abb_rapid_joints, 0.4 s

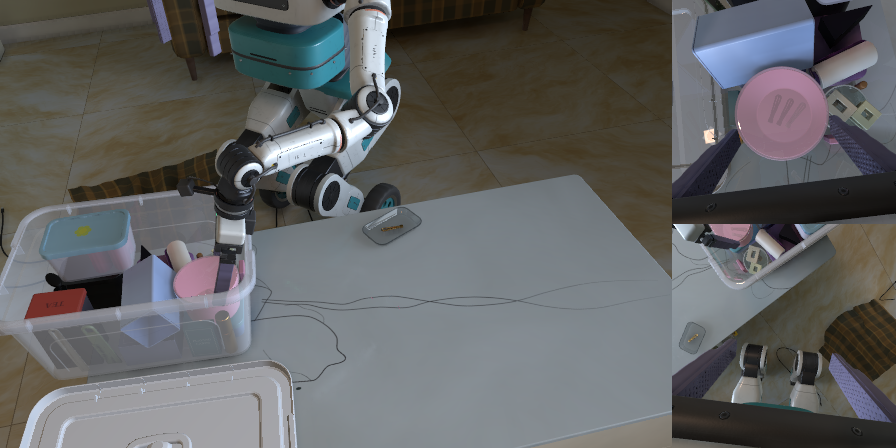R joints 120 9 -85 88 -60 100 -97, 372 18 470, 0 0 -100, 0 -100 0, 128. L joints 54 29 -42 63 59 -82 -31, 627 243 141, 21 -23 -95, -75 -66 0, 123. Torso joints 54. Camera 1122 888 945, -61 -44 -67, -54 84 -6
T_ROB_R: MoveAbsJ [120.0,9.1,-84.7,87.6,-60.4,100.2,-97.4], vmax, fine, tool0;
T_ROB_R: g_MoveTo 128.0;
T_ROB_L: MoveAbsJ [54.3,29.1,-42.3,63.0,59.0,-81.9,-31.1], vmax, fine, tool0;
T_ROB_L: g_MoveTo 122.9;
Set_torso [54.3];

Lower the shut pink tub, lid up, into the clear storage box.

T_ROB_L: MoveAbsJ [54.3,29.1,-42.3,63.0,59.0,-82.1,-31.1], vmax, fine, tool0;
T_ROB_L: g_MoveTo 128.0;
